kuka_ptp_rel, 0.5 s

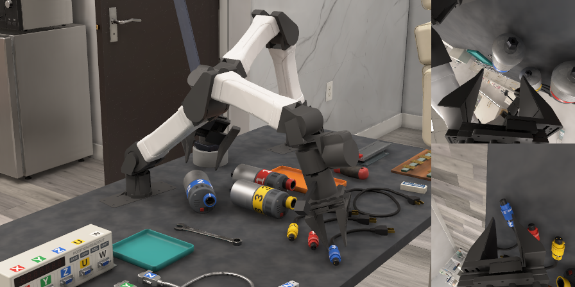R joints 8 52 52 57 83 -112, 633 -236 41, 31 17 -94, -79 -50 -35, 35. L joints 82 18 105 10 115 46, 173 -184 86, 52 -59 -62, 53 79 -32, 75. Camera 1443 -1304 661, -70 65 -30, 68 74 -1

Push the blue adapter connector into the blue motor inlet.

R: PTP_REL {A1 0.00, A2 0.46, A3 3.76, A4 -2.41, A5 0.62, A6 0.68}
R: GRIP(35.3)
